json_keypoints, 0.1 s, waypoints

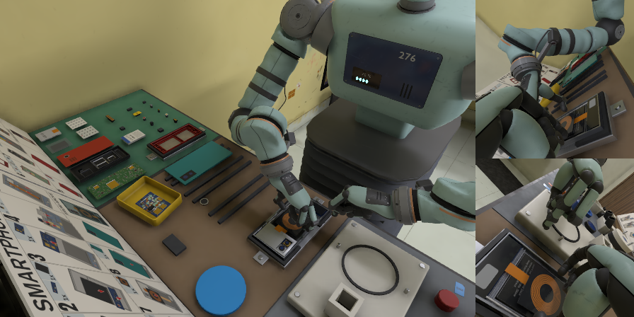R 422 2 26, 0 0 -100, 18 98 0, 35, tips 13 7 93, 13 72 93, 6 37 63. L 373 68 56, 13 -42 -90, -38 81 -44, 0, tips 18 -37 67, 14 -40 104, 5 -37 62. Base. Camera 804 197 537, -56 -52 -64, -69 73 1
{"right": {"points": [422.3, 1.9, 146.4, 417.5, -25.1, 26.5, 427.4, 28.7, 26.4], "thumb": [13.4, 7.0, 92.8], "index": [12.7, 71.9, 93.2], "middle": [5.6, 36.8, 62.8]}, "left": {"points": [357.2, 118.7, 163.3, 369.6, 76.3, 51.3, 377.1, 60.0, 60.1], "thumb": [17.8, -36.8, 67.5], "index": [14.5, -39.8, 104.5], "middle": [5.3, -36.9, 62.5]}, "base": [0.0, 0.0, 0.000]}

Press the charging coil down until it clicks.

{"right": {"points": [422.8, 2.1, 168.0, 417.3, -25.3, 48.0, 427.9, 28.8, 47.9], "thumb": [12.8, 7.7, 92.8], "index": [12.7, 72.1, 94.0], "middle": [5.7, 36.8, 62.9]}, "left": {"points": [357.5, 118.6, 163.4, 369.9, 76.2, 51.4, 377.3, 59.9, 60.2], "thumb": [17.8, -36.9, 67.4], "index": [14.3, -39.8, 104.8], "middle": [5.3, -36.8, 62.7]}, "base": [-0.1, 0.2, -0.001]}
